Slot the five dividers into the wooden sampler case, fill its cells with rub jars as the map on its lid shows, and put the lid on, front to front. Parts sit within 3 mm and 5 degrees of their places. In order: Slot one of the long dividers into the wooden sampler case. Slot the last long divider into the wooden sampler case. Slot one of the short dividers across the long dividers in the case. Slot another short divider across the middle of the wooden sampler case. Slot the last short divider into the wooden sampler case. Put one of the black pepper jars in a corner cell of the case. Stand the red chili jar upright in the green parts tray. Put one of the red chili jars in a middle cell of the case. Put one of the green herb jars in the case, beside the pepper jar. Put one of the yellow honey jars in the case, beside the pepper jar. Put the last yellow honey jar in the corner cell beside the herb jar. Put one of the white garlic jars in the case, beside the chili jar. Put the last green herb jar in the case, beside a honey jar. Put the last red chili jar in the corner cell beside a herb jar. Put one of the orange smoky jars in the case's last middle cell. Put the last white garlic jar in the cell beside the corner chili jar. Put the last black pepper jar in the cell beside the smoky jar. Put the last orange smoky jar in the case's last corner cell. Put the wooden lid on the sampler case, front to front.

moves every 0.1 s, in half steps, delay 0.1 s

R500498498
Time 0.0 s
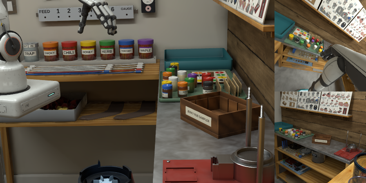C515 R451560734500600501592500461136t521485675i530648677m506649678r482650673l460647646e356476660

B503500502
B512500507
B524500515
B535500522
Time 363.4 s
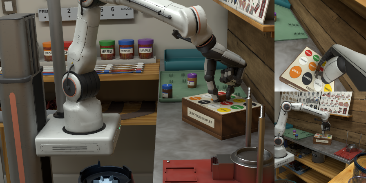C515 R564601600500600502590499544016t521540676i521591678m509564589r486561579l469560572e457515642

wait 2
Rt501509498i501491498
Rt500499500i500499500
Ri500501500
R500496500t500498500i500501500
R498486500t500498500i500502500
R498472502t500498500i500502500
R496450501t500492500i500510499m500498506r500498505l501498504
R492432501500504500500t500487500i500514499m500499506l500498504
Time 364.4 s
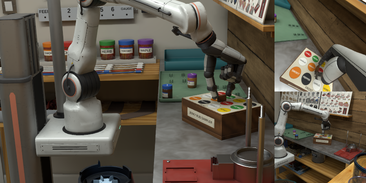C515 R564597600500600502590499544019t521539676i522593678m509564589r486561579l469560572e457515643

R473428503500512500500t501484500i500516500m500498511r500497510l501497508
R453434506500522500500m499499510r500499506l500499505
R437442506498530502500t500495500m499500508r500500505l500500504
R433454506498534502500m500500505r500500503l500500502
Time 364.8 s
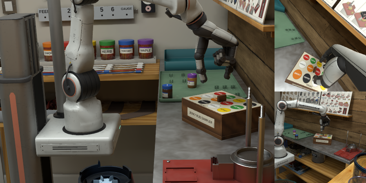C515 R555581600501600501596499529043t522522676i521610678m509562602r486558589l469557580e445513652

R437462506498532502500m500500503r500500503l501500502
R443466505500528502500l501500502
R453472504500522502500r500499502l501500502
R463478503498516502500
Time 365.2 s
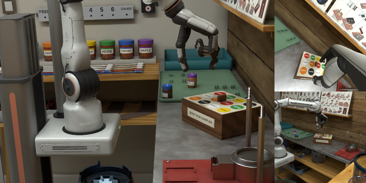C515 R542574601501600501600499508043t521522676i522610678m509562605r486558592l469557583e433513663

R476486501498512502500r500499502l500499501
R486492500500506502500l500499501
R494496501
R498498500500500502500
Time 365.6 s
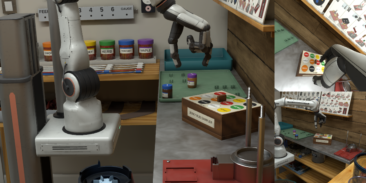C515 R539571601501600500600499502043t521522676i522610678m509562605r486557594l469556584e430513666

hold
R500500500
hold
hold
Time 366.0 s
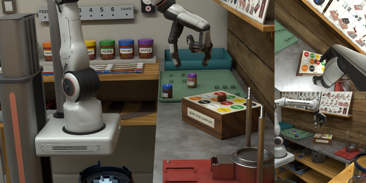C515 R539571601500600500600500502043t521522676i522610678m509562605r486557594l469556584e430513666

hold
R500500500
hold
hold
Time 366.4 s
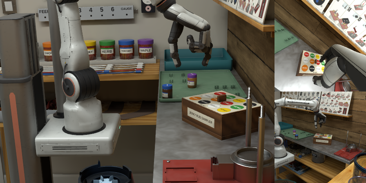C515 R539571601500600500600500502043t521522676i522610678m509562605r486557594l469556584e430513666

hold
hold
hold
hold
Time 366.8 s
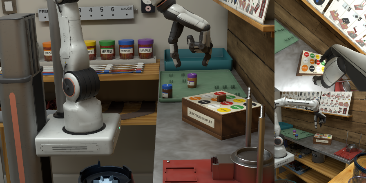C515 R539571601500600500600500502043t521522676i522610678m509562605r486557594l469556584e430513666

done
